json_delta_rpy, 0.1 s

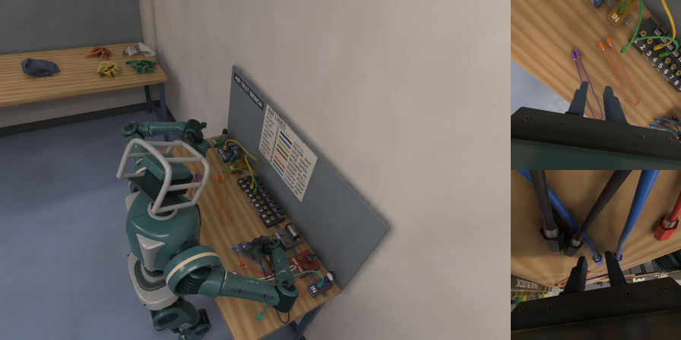R 387 -44 20, -30 64 -71, -90 -43 0, 30. L 333 382 284, 25 14 -96, 46 -89 0, 27. Base. Camera -125 -667 1344, 43 56 -70, 86 -50 13

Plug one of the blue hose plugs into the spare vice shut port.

{"right": {"position": {"x": -2.7, "y": 4.7, "z": 0.0}, "grip": 0.25}}
